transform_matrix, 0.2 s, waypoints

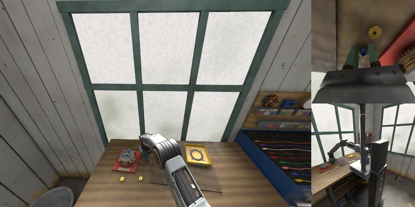R 573 266 19, 1 0 -100, -42 91 0, 28. Base. Camera 31 170 771, 89 3 -46, 4 -100 0
matrix: -0.907 -0.422 0.009 0.573 -0.422 0.907 -0.001 0.266 -0.008 -0.004 -1.000 0.019; gripper: 0.028
base: 0.000 0.000 0.000

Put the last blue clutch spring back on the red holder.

matrix: -0.910 -0.413 0.010 0.573 -0.414 0.911 -0.001 0.267 -0.008 -0.005 -1.000 0.020; gripper: 0.012
base: 0.000 0.000 -0.001
